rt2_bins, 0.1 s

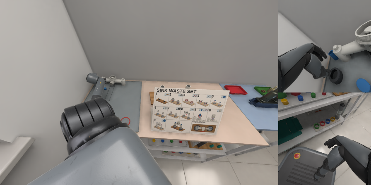R 190 -66 478, -37 37 -85, 90 -9 -43, 96, tips 17 -13 122, 29 106 123, 6 107 125, -18 107 121. L 177 887 891, -2 36 -93, -22 -91 -34, 42, tips 17 -18 124, 26 -76 125, 6 -76 124, -13 -40 67. Base. Head 54 46. Camera 98 65 1465, 41 56 -72, 81 -59 0

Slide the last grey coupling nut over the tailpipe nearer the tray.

0 128 128 128 128 128 128 0 128 128 128 128 128 128 128 128 128 128 128 128 128 126 127 119 129 124 84 128 129 128 128 128 128 128 127 128 128 128 128 128 128 128 128 128
